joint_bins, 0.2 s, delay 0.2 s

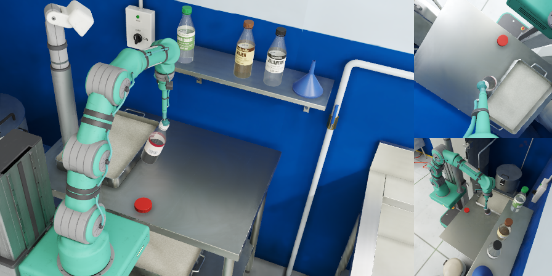R joints -91 21 10 79 -25 84 -68, 56 579 222, 1 0 -100, -71 -71 0, 40. Torso joints 582. Camera 664 -753 1365, -24 73 -64, 93 36 6

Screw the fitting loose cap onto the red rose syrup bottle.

124 128 128 128 128 128 132 255 128
